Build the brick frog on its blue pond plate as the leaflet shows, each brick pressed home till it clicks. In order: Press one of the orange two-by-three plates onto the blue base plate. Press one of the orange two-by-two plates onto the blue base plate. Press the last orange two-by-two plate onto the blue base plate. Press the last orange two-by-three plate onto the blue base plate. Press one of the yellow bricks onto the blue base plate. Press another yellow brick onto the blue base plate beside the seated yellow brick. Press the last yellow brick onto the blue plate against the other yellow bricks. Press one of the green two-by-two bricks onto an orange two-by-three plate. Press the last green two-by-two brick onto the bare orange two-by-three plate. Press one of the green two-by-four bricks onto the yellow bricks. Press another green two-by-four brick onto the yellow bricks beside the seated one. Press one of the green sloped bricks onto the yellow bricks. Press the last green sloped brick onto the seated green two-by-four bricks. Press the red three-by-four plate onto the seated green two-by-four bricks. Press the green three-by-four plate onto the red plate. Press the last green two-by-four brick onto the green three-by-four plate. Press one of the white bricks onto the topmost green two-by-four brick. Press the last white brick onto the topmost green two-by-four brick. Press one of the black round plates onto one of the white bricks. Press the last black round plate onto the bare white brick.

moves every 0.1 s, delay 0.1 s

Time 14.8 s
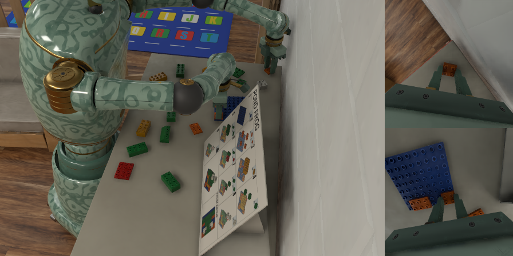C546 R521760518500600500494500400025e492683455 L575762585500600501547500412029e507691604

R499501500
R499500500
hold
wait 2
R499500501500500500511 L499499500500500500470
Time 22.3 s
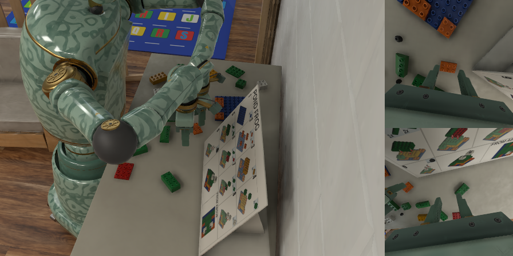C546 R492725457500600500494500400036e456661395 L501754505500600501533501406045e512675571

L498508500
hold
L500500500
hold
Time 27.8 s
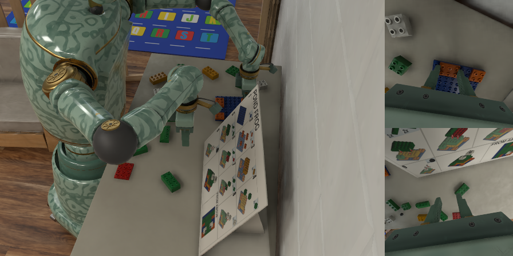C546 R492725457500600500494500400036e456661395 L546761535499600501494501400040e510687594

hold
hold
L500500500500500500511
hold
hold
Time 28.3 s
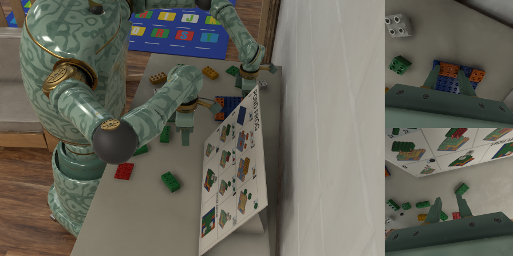C546 R492725457500600500494500400036e456661395 L546761535499600501494501400052e510687594

hold
L499497501
L497490502
L493482506
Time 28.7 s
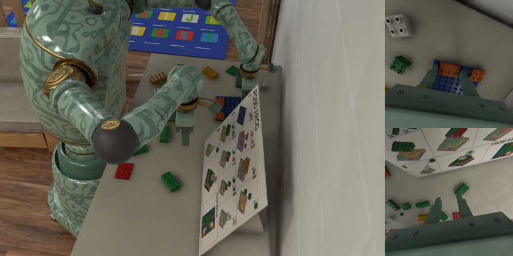C546 R492725457500600500494500400036e456661395 L545759536499600501494501400051e510686595

L480479516
L467480527
L462484531
L464488530500500500500
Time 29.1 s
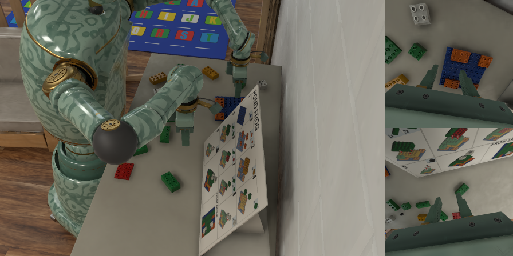C546 R492725457500600500494500400036e456661395 L534751545500600500494500400051e506680609

L472492523
L481495515
L490498507500500501500
hold
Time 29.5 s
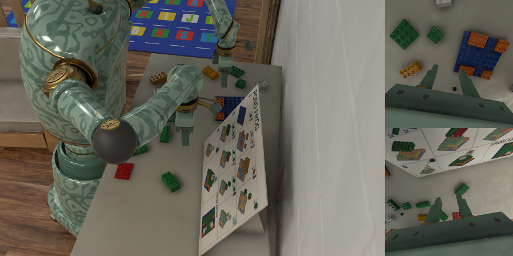C546 R492725457500600500494500400036e455661395 L525749552500600500494500400051e501678618

L499500501
hold
B500501500
B496506500
B489516500
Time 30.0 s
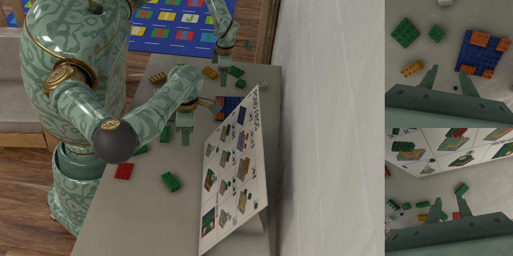C546 R492725457500600500494500400036e456661395 L525749552500600500494500400051e501678618

B482526499
B477533499
B475536500
B476536500
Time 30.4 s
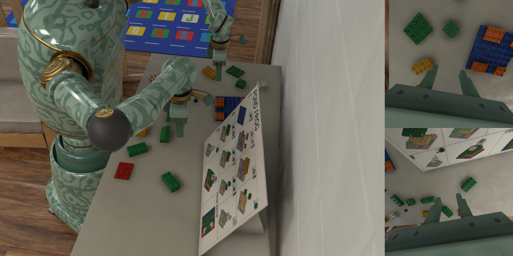C546 R487725467500600500494500400036e450661405 L520749563500600500494500400051e496678629

B480530499
B485521499
B492510500
hold
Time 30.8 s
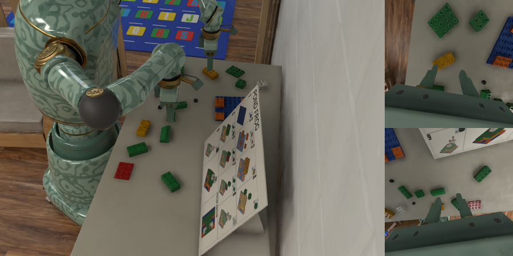C546 R479725482500600499494499400036e443661420 L513749578500600500494500400051e489678644

hold
hold
hold
hold
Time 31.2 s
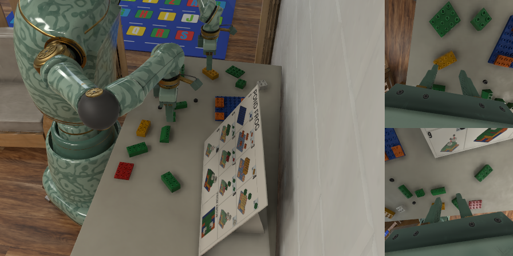C546 R480725482500600500494500400036e443661420 L513749578500600500494500400051e490678643

hold
L502500504500503500478
L504501509500508500500
L504502508500518500500
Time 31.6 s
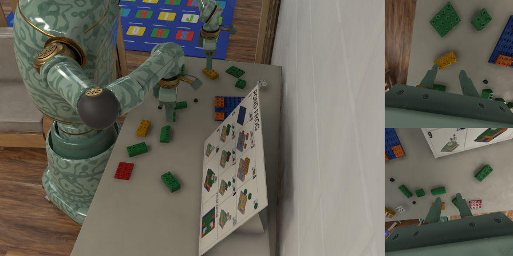C546 R480725482500600500494500400036e443661420 L514749578500600500492500400050e489678644

L502502505500527499500
L501502502500532499500
L500504501500533500500
L500504501500533500500
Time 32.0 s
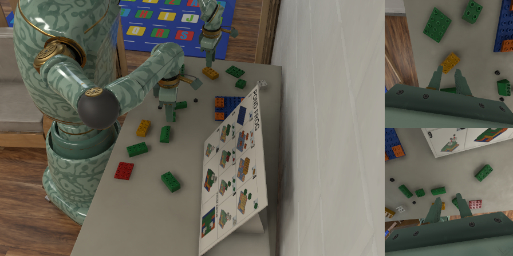C546 R480725482500600500494500400036e443661420 L515750581500600500452500412029e488682646

L500505501500531499500
L500507500500521499500
L499509500501510500500
L500506500
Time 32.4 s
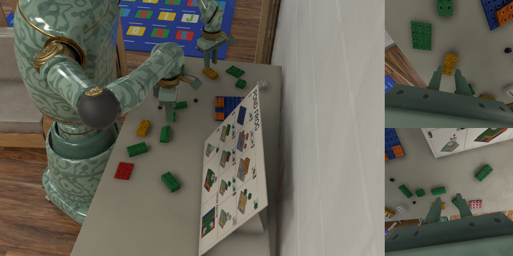C546 R480725482500600500494500400036e443661420 L515753581500600500424500435029e488684646

hold
hold
hold
hold
L499505499
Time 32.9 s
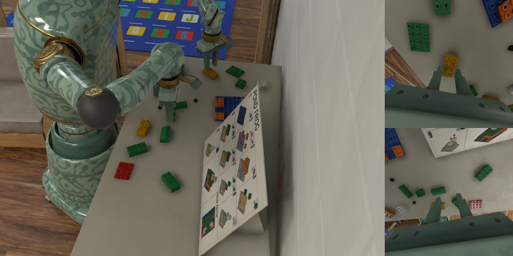C546 R480725482500600500494500400036e443661420 L515754581500600500423500437029e488685646

L498511499499501500500
L499511499
L500508500
L500504500
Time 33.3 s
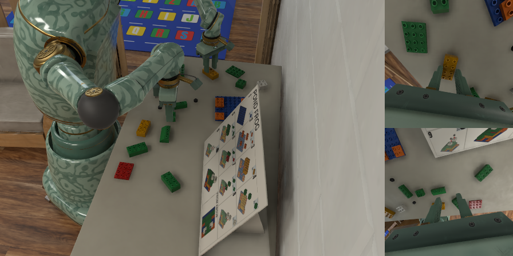C546 R480725482500600500494500400036e443661420 L515758581500600500422500437029e488687645

hold
hold
L499499500500500500470
hold
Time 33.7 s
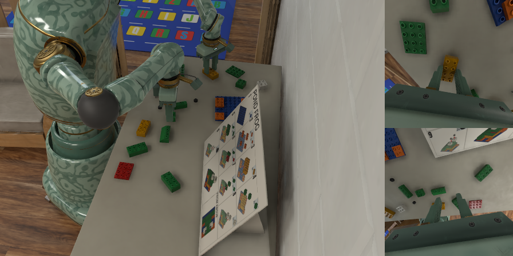C546 R480725482500600500494500400036e443661420 L515759581500600500422500437029e488688645

hold
hold
L500498500
L500491500
L501482496500502500500
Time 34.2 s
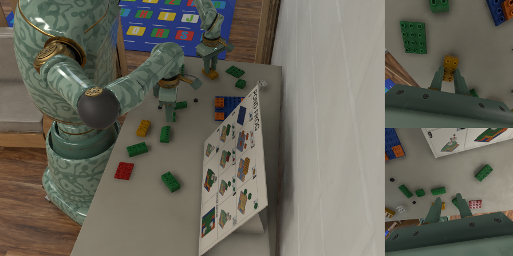C546 R480725482500600500494500400036e443661420 L515758581500600500422500437024e488688645

L507476483500509500500
L514476469501516500500
L520481459501519500500
L521487455500520500500
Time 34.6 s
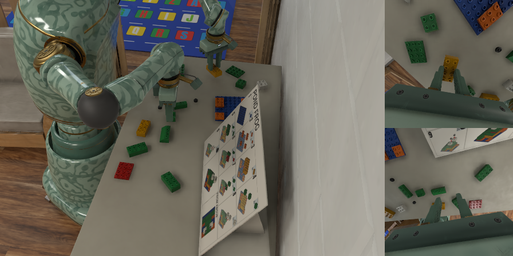C546 R480725482500600500494500400036e443661420 L521749569499600501411500454024e494683634

L521492454499520499500
L522496453499520499500
L522498452500519499500
L522500453500519499500
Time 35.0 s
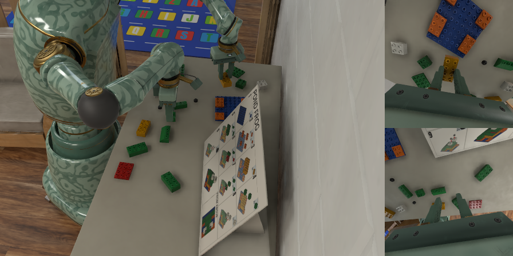C546 R480725482500600500494500400036e443661420 L530746549499600501402499482024e500685613

L519505458499518498500
L516510465499516498500
L510514479499510499500
L504515492500505499500
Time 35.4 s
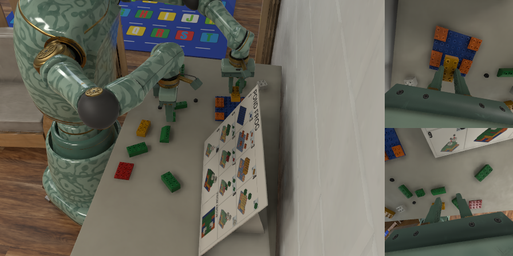C546 R480725482500600500494500400036e443661420 L537750534499600500400499504024e499689595

L501510499
hold
hold
hold
hold
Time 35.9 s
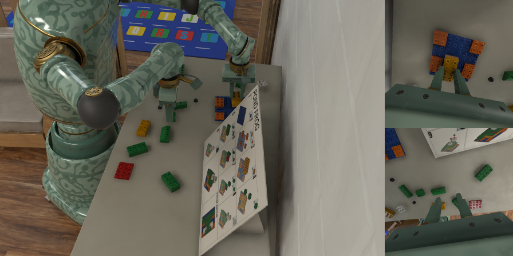C546 R480725482500600500494500400036e443661420 L537753534500600500400500506024e499691595

L501501500
L503503500
L502505500
L500506499
L499507499
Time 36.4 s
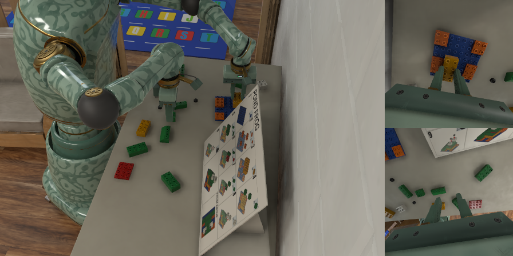C546 R480725482500600500494500400036e443661420 L538754534500600500400500505024e499692594

L500506500
L501504501
L501502500
L501501501
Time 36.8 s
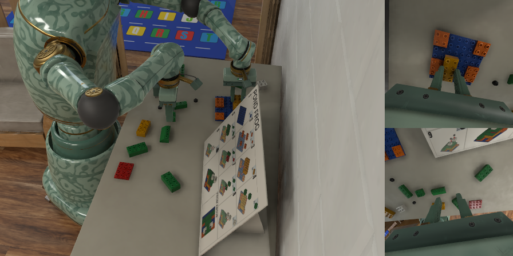C546 R480725482500600500494500400036e443661420 L538757534500600500400500506024e499693593

L500501502
L500504502
L500508502500500500500
L500511502
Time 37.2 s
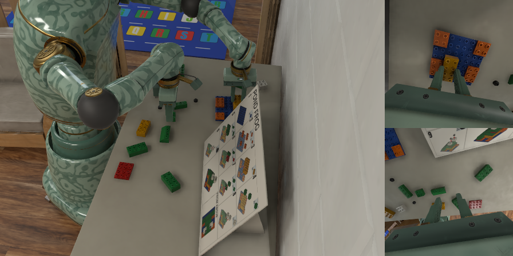C546 R479725482500600500494500400036e443661420 L538757534500600500400500506024e499693593

L500514502
L500515501
L500517502
hold
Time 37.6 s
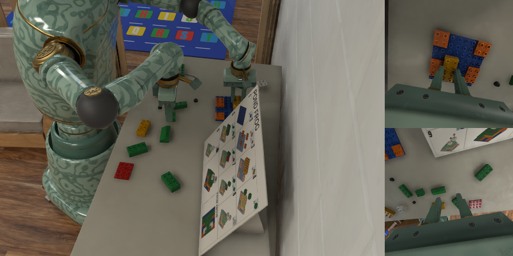C546 R479725482501600500494500400036e443661420 L538758534500600499400500506025e498694593

L500516502
L500509502
L500502502
L500500502
